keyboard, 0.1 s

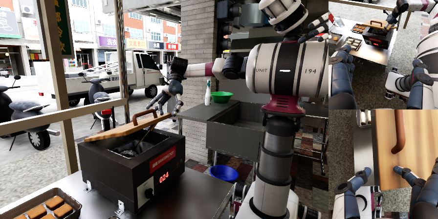R 11 223 813, -25 85 -46, -79 9 60, 47, tips 0 -36 145, 23 102 130, 0 29 146, -23 101 131. L 465 -68 645, -78 57 26, 36 8 93, 126, tips 0 76 145, 23 -74 147, 0 -74 147, -23 -74 147. Camera 542, 0 25 97, 100 2 0

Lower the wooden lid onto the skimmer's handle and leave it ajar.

R> d1 f4 s1 middle 0 1 0
